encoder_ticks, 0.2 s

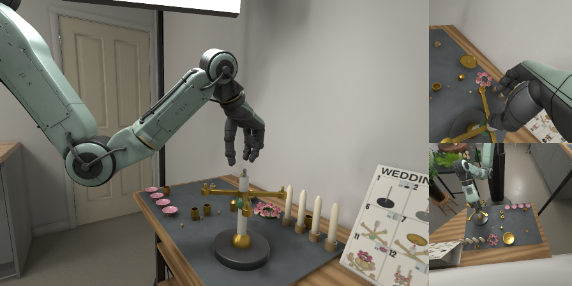R joints 27 24 110 23 -103 -27, 617 -171 1127, 0 0 -100, 98 20 0, 55, tips 20 19 149, 30 94 150, 8 94 150, -13 48 80. Torso joints 783. Base. Camera 211 -643 1277, 55 82 -18, 83 -55 3
2356,2326,3304,2307,873,1744,55,20,19,149,30,94,150,8,94,150,-13,48,80,783,0,0,2048

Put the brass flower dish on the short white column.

2307,2319,3298,2259,907,1796,75,20,8,149,30,105,150,8,105,150,-13,48,80,783,0,0,2048
